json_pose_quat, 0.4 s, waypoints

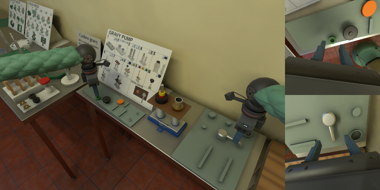R 741 -647 79, 0 0 -100, 86 -50 0, 65. L 922 -10 65, 0 0 -100, -87 -48 0, 38. Base. Camera 310 -368 637, 72 14 -68, 16 -99 -3
{"right": {"position": [0.741, -0.647, 0.079], "rotation": [0.000, 0.867, 0.499, -0.001], "gripper": 0.065}, "left": {"position": [0.922, -0.010, 0.065], "rotation": [0.001, -0.862, 0.507, 0.000], "gripper": 0.038}, "base": [0.000, 0.000, 0.000]}

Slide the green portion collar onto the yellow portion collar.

{"left": {"position": [0.923, -0.009, 0.024]}}
